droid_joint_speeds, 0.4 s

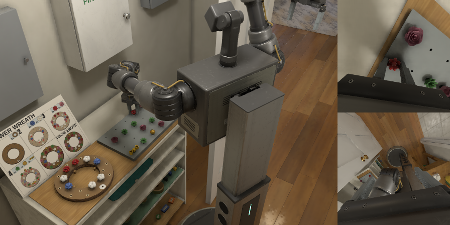R joints 158 -14 33 119 77 93 -161, 30 -372 1486, 2 11 -99, -100 -7 -3, 110. L joints 81 7 -110 54 -68 5 89, 618 146 886, 0 0 -100, -77 -64 0, 33. Torso joints 841. Base. Camera -736 764 2031, 67 -42 -62, -55 -83 -3

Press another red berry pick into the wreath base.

[0.00, 0.00, -0.01, 0.00, 0.00, 0.00, -0.01, 0.00, 0.08, 0.06, 0.06, 0.14, -0.09, -0.01, 0.06, 0.79, 0.000, 0.000, 0.000, 0.000]
